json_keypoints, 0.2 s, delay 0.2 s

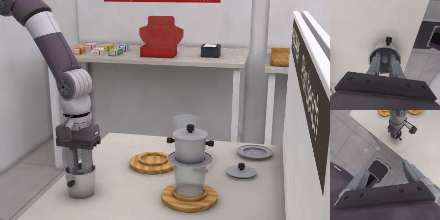R 310 -120 329, 27 34 -90, 73 -69 -5, 94. L 508 -23 56, 1 0 -100, -99 13 -1, 27. Base. Camera 902 -1002 521, -18 94 -28, 98 18 0
{"right": {"points": [278.4, -161.2, 436.6, 268.8, -80.9, 331.3, 351.7, -159.0, 325.8]}, "left": {"points": [507.4, -23.6, 175.6, 485.2, -20.5, 55.4, 531.5, -26.4, 55.8]}, "base": [0.0, 0.0, 0.000]}

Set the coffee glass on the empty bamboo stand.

{"right": {"points": [278.2, -161.1, 436.6, 268.7, -80.8, 331.2, 351.6, -158.9, 325.9]}, "left": {"points": [504.9, -15.6, 206.3, 483.9, -14.3, 85.9, 530.3, -19.0, 86.8]}}
